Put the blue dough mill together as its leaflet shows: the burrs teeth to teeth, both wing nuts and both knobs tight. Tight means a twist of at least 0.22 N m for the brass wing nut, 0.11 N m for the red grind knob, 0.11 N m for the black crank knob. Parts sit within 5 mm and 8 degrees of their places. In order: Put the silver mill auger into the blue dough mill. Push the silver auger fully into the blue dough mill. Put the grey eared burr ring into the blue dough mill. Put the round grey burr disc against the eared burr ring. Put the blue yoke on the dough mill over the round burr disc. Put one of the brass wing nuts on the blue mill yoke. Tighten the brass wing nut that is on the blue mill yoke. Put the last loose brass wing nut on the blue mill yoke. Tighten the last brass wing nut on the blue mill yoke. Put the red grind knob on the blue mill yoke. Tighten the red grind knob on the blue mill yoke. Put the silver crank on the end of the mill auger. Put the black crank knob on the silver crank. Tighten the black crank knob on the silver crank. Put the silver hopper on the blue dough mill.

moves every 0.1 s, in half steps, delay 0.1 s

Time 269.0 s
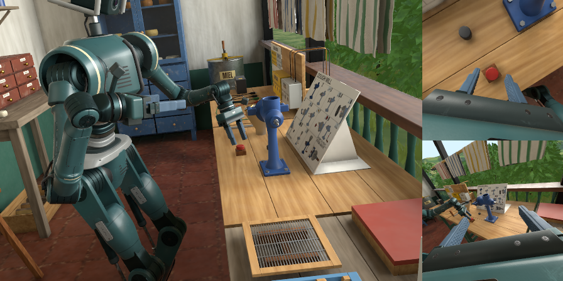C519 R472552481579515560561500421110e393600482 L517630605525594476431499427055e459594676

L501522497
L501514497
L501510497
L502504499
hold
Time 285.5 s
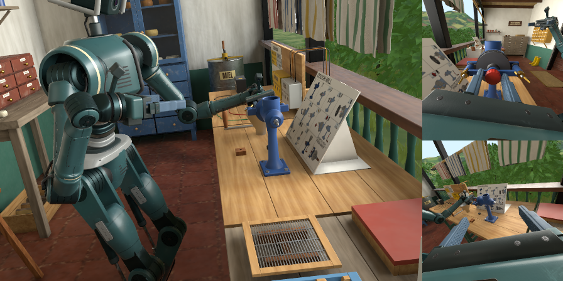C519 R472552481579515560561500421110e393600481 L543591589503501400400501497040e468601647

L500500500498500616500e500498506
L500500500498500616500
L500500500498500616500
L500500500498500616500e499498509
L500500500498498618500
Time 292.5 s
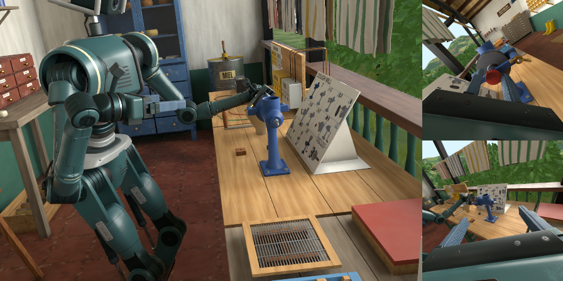C519 R472552481579515560561500421110e393600482 L543591589503501400426567499040e468601645

L498500501498500616500e499500504
L501500502499498616500
L500498500499498616500
L500500500498498616500e500498506
L500500500496500617500
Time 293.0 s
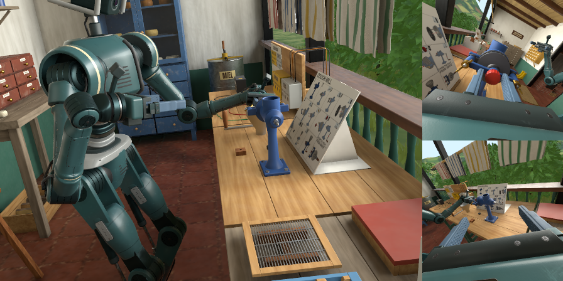C519 R472552481579515560561500421110e393600482 L543591589503501400408460497040e468601647

L500500500498500618500
L500500500498500618500e501500508
L500498500498498616500
L500500500498498616500
L500500500499500616500e501496510
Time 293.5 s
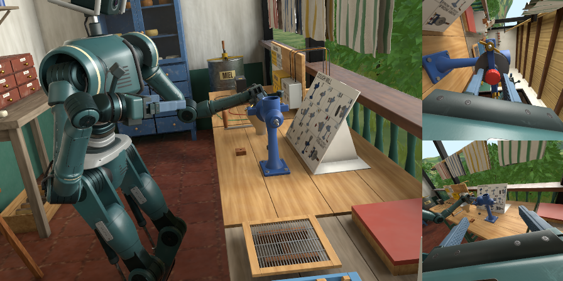C519 R472552481579515560561500421110e393600482 L543591589503501400478402499040e468601649

L500500500498500616500
L500500500498500616500
L501500502498500616500e502496512
L501500502498500616500
L500500500498498616500
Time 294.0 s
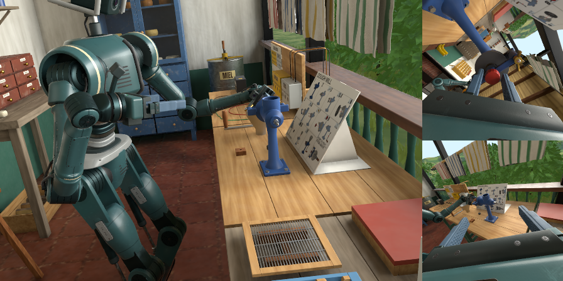C519 R472552481579515560561500421110e393600482 L543591589502500400573432501040e468600652

L500500500499498616500e500496513
L500500500498500618500
L502498499498500618500
L500500500498500616500
L500500500498500616500e502496514
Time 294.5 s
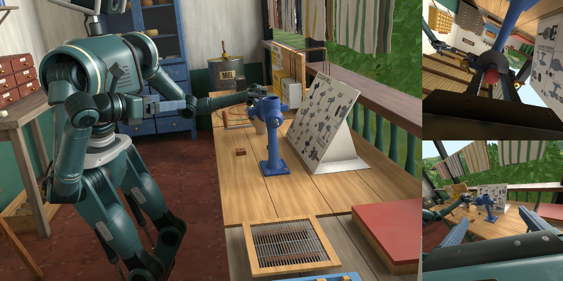C519 R472552481579515560561500421110e393600482 L543591589503501400592539503040e469598657

L500500500498500616500
L500498500497500608500
L500500500499500570500
L500500500500500527500
L500500500
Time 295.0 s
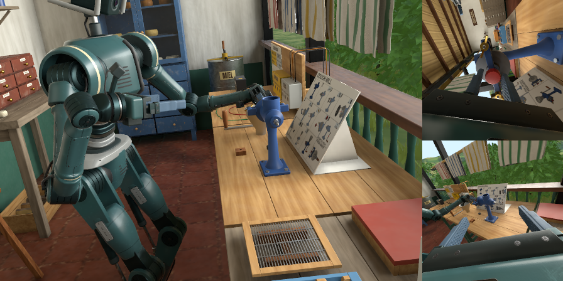C519 R472552481579515560561500421110e393600481 L543591589502501400543590502040e469596660

L500500500500500500479
hold
hold
hold
L500500500499500492500
